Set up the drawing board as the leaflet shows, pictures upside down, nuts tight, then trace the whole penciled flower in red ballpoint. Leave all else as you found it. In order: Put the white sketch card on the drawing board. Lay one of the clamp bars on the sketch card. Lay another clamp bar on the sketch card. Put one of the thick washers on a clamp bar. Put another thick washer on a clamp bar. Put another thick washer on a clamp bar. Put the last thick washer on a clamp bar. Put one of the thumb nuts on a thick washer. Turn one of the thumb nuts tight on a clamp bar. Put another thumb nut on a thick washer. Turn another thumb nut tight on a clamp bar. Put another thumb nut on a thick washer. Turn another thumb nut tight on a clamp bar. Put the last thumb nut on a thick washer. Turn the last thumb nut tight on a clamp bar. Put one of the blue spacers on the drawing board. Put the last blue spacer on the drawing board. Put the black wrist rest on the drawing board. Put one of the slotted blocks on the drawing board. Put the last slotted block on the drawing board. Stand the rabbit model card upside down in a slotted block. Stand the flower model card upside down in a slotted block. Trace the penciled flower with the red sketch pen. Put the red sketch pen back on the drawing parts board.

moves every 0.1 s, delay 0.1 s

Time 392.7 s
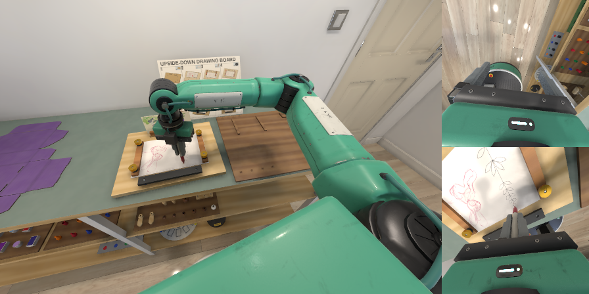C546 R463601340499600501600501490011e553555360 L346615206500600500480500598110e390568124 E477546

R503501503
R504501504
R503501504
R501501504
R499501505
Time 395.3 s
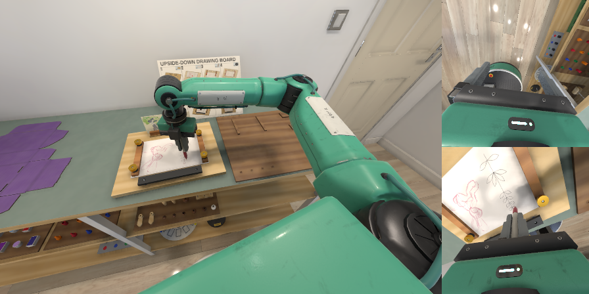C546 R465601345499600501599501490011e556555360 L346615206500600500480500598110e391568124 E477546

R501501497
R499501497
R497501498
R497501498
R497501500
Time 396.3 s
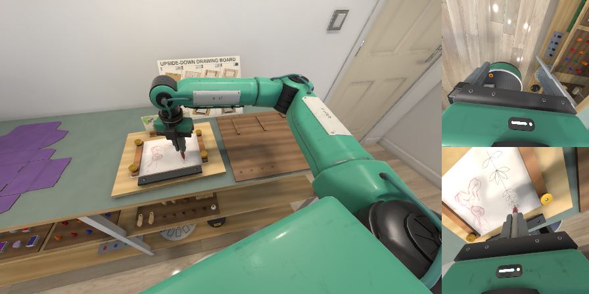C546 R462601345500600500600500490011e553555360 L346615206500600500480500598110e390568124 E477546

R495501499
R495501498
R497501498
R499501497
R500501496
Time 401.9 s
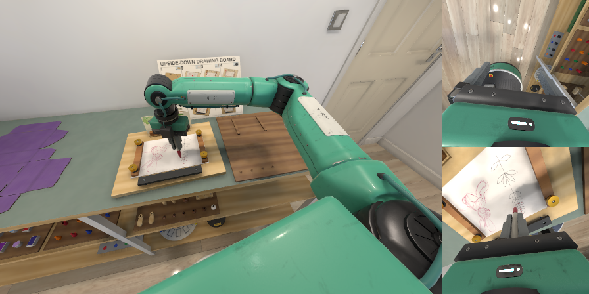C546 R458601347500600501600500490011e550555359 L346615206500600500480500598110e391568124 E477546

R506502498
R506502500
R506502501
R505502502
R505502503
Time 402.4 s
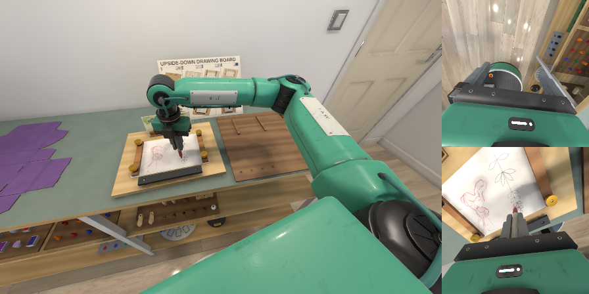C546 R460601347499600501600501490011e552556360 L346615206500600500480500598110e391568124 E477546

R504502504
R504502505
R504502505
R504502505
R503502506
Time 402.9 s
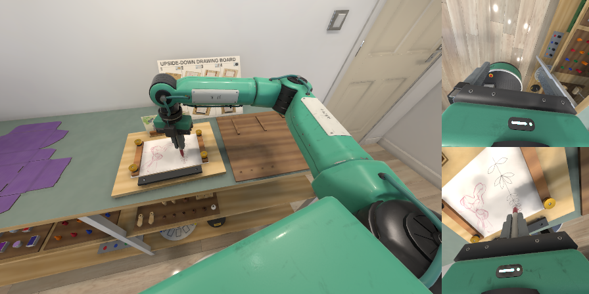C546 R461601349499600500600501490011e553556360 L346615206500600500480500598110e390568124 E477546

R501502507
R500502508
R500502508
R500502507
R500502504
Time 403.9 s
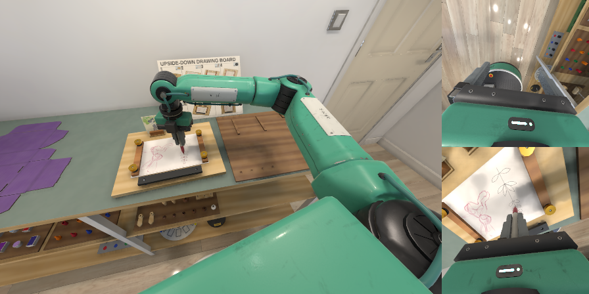C546 R460601353500600500600500490011e553556360 L346615206500600500480500598110e390568124 E477546

R504502501
R506502500
R509502500
R509502499
R508502499
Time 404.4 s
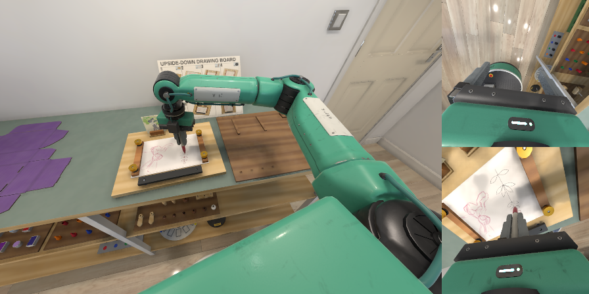C546 R462601353499600501600501490011e555556360 L346615206501600500480500598110e391568124 E477546

R507502497e504498500
R507502495
R505502495
R502502496
R499502497
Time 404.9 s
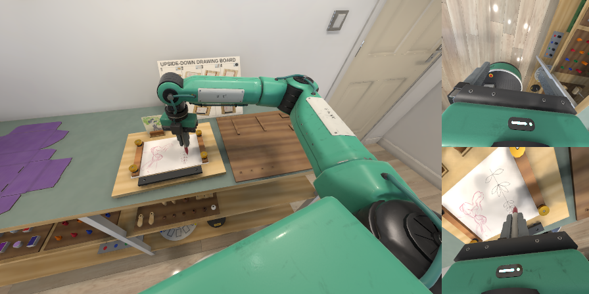C546 R465602352499600501600501490011e557555360 L346616206500600500480500598110e391568124 E477546

R497502498
R496502499
R496502500
R497502500
R497502501
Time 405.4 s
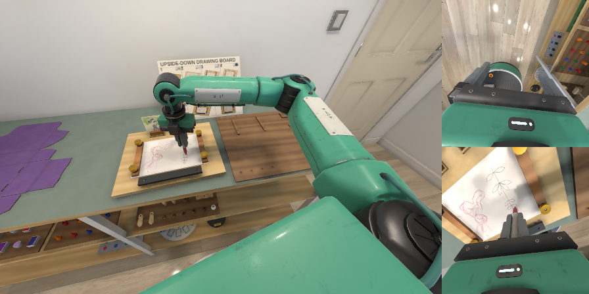C546 R463602352500600501600500490011e554555360 L346616206500600500480500598110e390568124 E477546

R496502503
R496502505
R497502504
R498502502
R497502500
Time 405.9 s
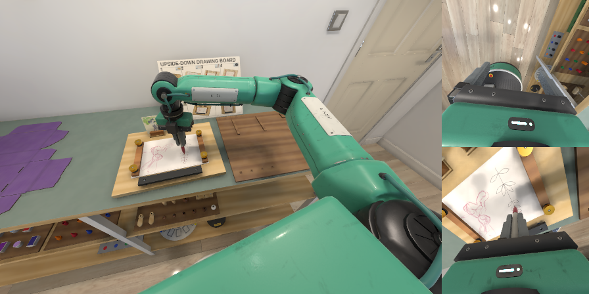C546 R461602353500600500600500490011e553555360 L346616206500600500480500598110e390568124 E477546

R496502499
R495502497
R494502497
R495502496
R497502496
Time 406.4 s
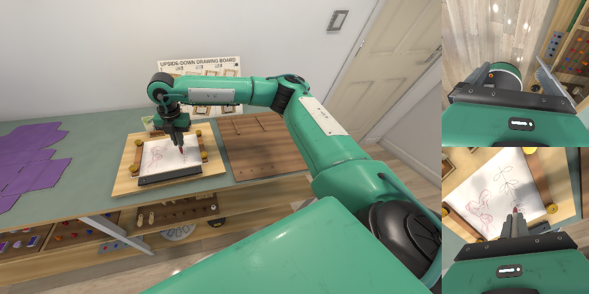C546 R458602353500600501600500490011e550555360 L346616206500600500480500598110e390568124 E477546

R499502494
R500502493
hold
R502502497
R504502499
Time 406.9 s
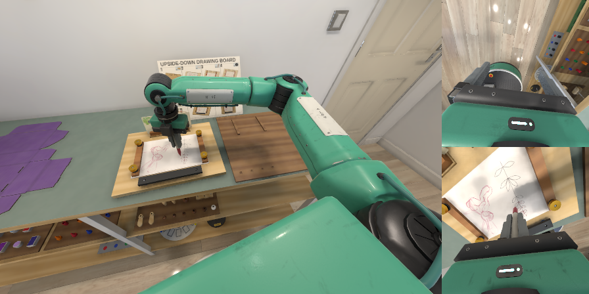C546 R457602350500600502600500490011e549555359 L346616206500600500480500598110e391568124 E477546

R507502500
R508502501
R506502502
R505502503
R505502505
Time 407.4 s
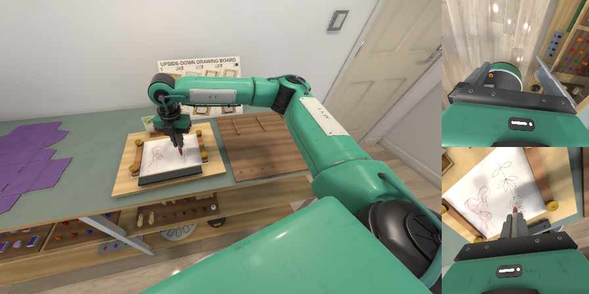C546 R459602351499600501600501490011e551556360 L346616206500600500480500598110e391568124 E477546

R505502507
R505502507
R504502505
hold
hold
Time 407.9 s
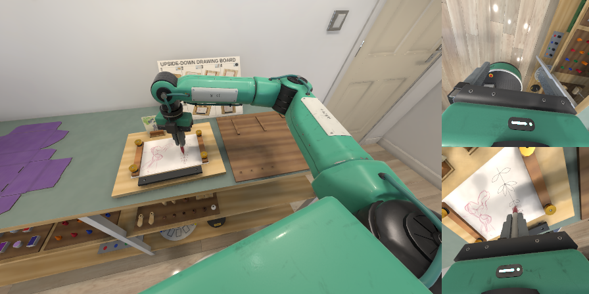C546 R460602353499600500600501490011e553556360 L346616206500600500480500598110e391568124 E477546

hold
R501501504
R500501507
R500501507
R501501505
R501501505
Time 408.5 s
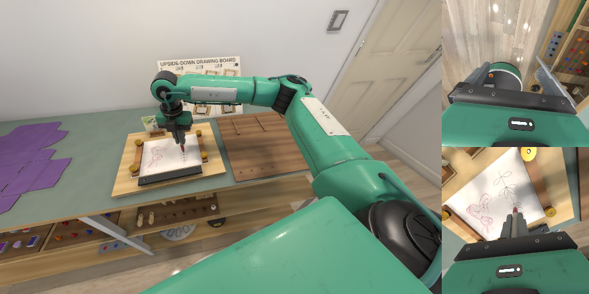C546 R460602355500600500600500490011e552556360 L346616206500600500480500598110e390568124 E477546

R501501505
R501501504
R502501502
R503501501
R505501501
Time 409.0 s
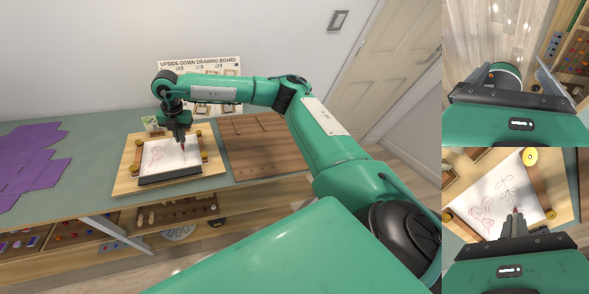C546 R460602357500600500600500490011e552556360 L346616206500600500480500598110e391568124 E477546

R507501501
R509501500
R509501499
R508501498
R507501497
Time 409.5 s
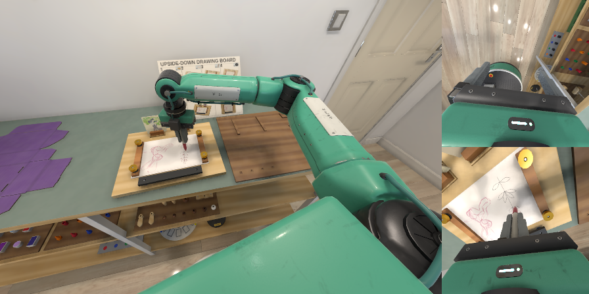C546 R462601357499600501600501490011e555556360 L346616206500600500480500598110e391568124 E477546

R507501496
R505501495
R503501496
hold
R500501498
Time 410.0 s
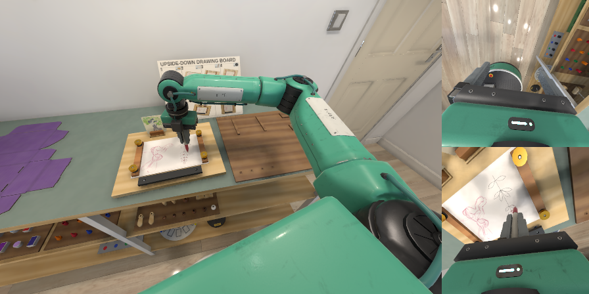C546 R464602356499600501600501490011e557556360 L346616206500600500480500598110e391568124 E477546

R497501498
R495501499
R494501500
R495501502
R496501504
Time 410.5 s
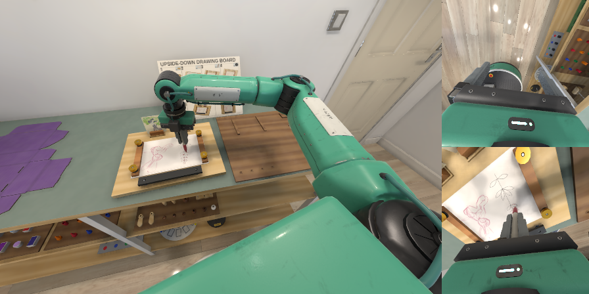C546 R462602355500600501600500490011e554556360 L346616206500600500480500598110e391568124 E477546

R496501505
R496501504
hold
R498501500
R497501499
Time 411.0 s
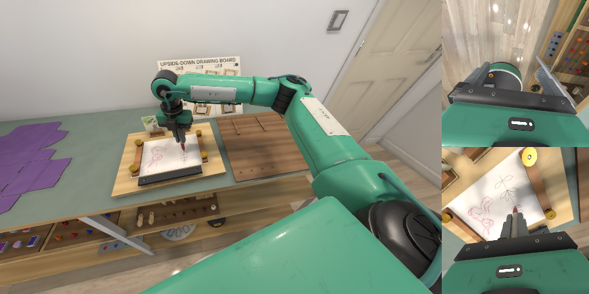C546 R460602357500600500600500490011e552556360 L346616206500600500480500598110e391568124 E477546

R495501498
R494501497
R495501497
R497501497
R498501496
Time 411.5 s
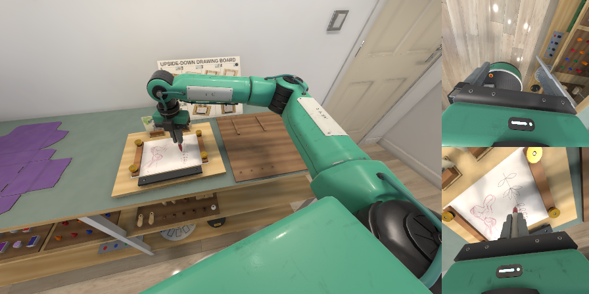C546 R458602356500600501600500490011e549556359 L346616206500600500480500598110e391568124 E477546

R499501495
R499501494
R500501494
hold
R503501498
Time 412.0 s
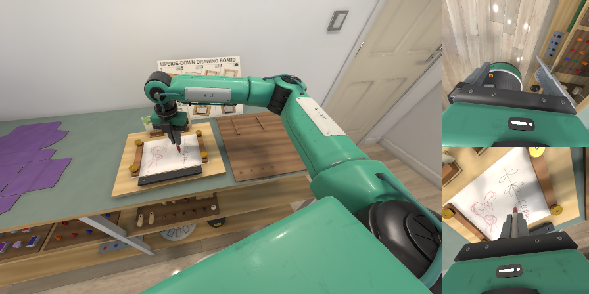C546 R456602354500600501600500490011e548556359 L346616206500600500480500598110e391568124 E477546

R505501499
R507501501
R507501502
R506501502
R505501503
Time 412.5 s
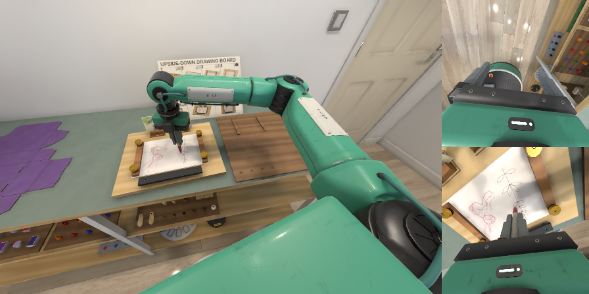C546 R458602354499600501600501490011e550556360 L346616206500600500480500598110e391568124 E477546

R505501504
R505501506
R505501507
R505501505
hold
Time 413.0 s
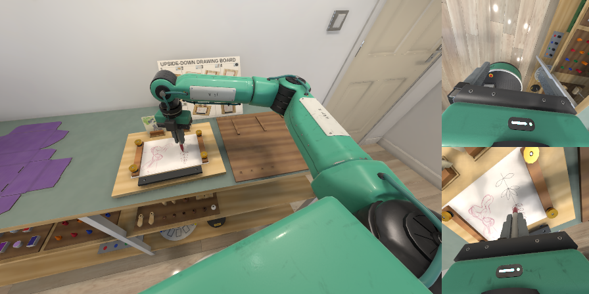C546 R459602356499600500600501490011e552556360 L346616206500600500480500598110e391568124 E477546

R503501501
R503501501
R502501501
R501501502
R501501503
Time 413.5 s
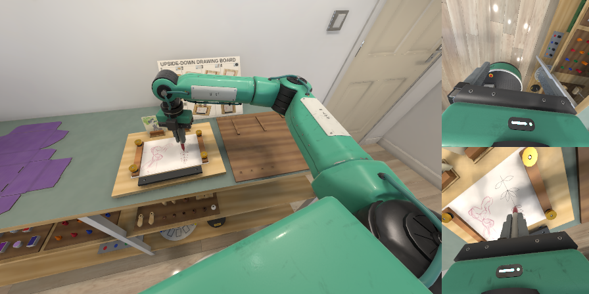C546 R460602357499600500600501490011e552556360 L346616206500600500480500598110e391568124 E477546

R501501505
R500501506
R500502508
R500502508
R500502509
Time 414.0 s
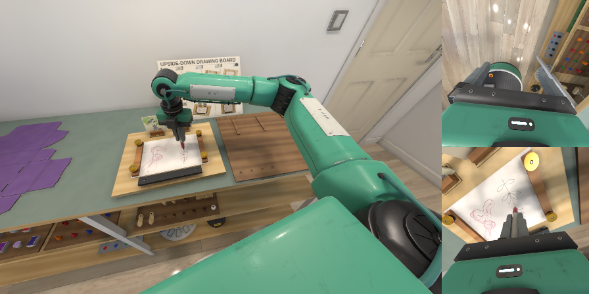C546 R459602360500600500600500490011e552556360 L346616206500600500480500598110e391568124 E477546

R500502509
R501502509
hold
hold
hold
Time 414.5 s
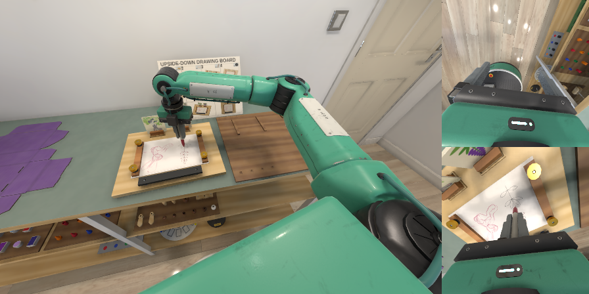C546 R459602363500600500600500490011e551556360 L346616206500600500480500598110e391568124 E477546

R501501504
R501501507
R500501508
R500501508
R500501506
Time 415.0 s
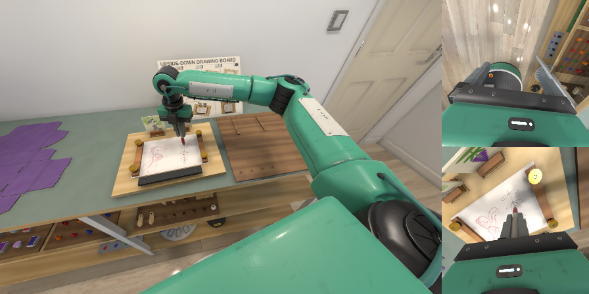C546 R459601365500600500600500490011e551556360 L346616206500600500480500598110e391568124 E477546

R499501504
R500501503
R502501504
hold
R502501503
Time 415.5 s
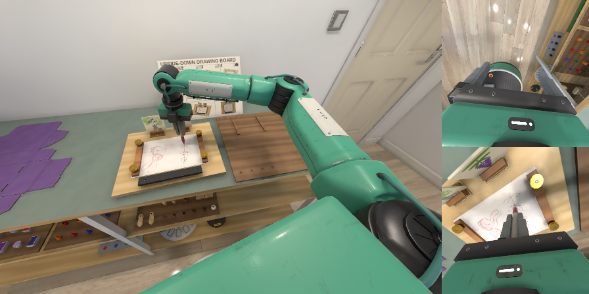C546 R458601368500600500600500490011e550556360 L346616206500600500480500598110e391568124 E477546

R500501502
R499501502
R498501501
R497501500
R495501498
